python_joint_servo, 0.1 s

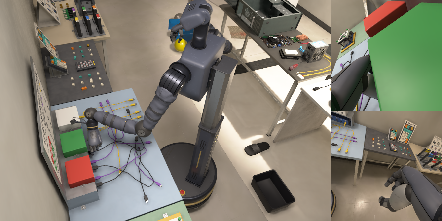R joints -16 50 40 121 84 -90 -12, 367 -398 294, -9 18 -98, 90 43 0, 16, tips 15 25 125, 15 69 126, 7 43 74, -10 40 66, -22 39 60. L joints 13 20 9 78 -22 -112 120, 403 519 49, 4 15 -99, 75 -65 -6, 10, tips 13 -33 123, 14 -69 127, 6 -45 62, -10 -43 56, -22 -42 51. Torso joints 821. Base. Camera -360 1141 1423, 30 -60 -74, -87 -49 5
right.servo_j([-0.281, 0.875, 0.694, 2.112, 1.467, -1.577, -0.212])
right.gripper.move(0.016)
right.move_thumb(0.015, 0.025, 0.125)
right.move_index(0.015, 0.069, 0.126)
right.move_middle(0.007, 0.043, 0.074)
right.move_ring(-0.010, 0.040, 0.066)
right.move_little(-0.022, 0.039, 0.060)
left.servo_j([0.236, 0.350, 0.151, 1.362, -0.382, -1.948, 2.094])
left.gripper.move(0.010)
left.move_thumb(0.013, -0.033, 0.123)
left.move_index(0.014, -0.069, 0.127)
left.move_middle(0.006, -0.045, 0.062)
left.move_ring(-0.010, -0.043, 0.056)
left.move_little(-0.022, -0.042, 0.051)
torso.move(0.821)
base.move(0.000, 0.000, 0.000)

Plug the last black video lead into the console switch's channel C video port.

right.gripper.move(0.015)
right.move_thumb(0.015, 0.025, 0.124)
right.move_little(-0.021, 0.039, 0.059)
left.servo_j([0.226, 0.350, 0.152, 1.395, -0.383, -1.969, 2.085])
left.gripper.move(0.016)
left.move_thumb(0.014, -0.025, 0.124)
left.move_index(0.015, -0.072, 0.125)
left.move_middle(0.006, -0.043, 0.069)
left.move_ring(-0.010, -0.041, 0.060)
left.move_little(-0.022, -0.040, 0.055)
